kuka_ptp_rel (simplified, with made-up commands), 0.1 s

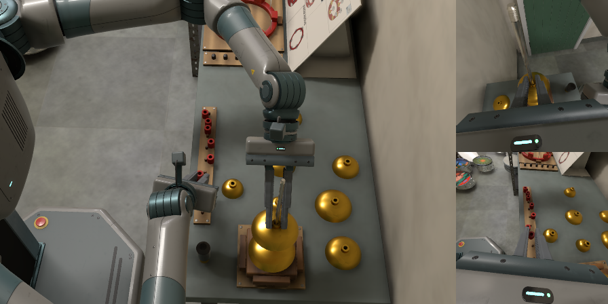R joints 82 36 -97 127 -117 42 21, 493 51 72, 14 69 -71, 98 -20 0, 16. L joints 89 21 -85 85 -70 54 -32, 660 -111 184, 0 -70 -71, -100 0 0, 18. Torso joints 597. Base. Camera 581 -588 1134, -2 56 -83, 100 3 0

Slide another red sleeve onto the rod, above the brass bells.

R: PTP_REL {A1 0.70, A2 0.64, A3 0.60, A4 0.84, A5 0.14, A6 0.75, A7 1.08}
R: GRIP(10.4)
L: PTP_REL {A1 -1.12, A2 -0.09, A3 -0.32, A4 -0.32, A5 -0.58, A6 -0.67, A7 -0.67}
L: GRIP(10.3)
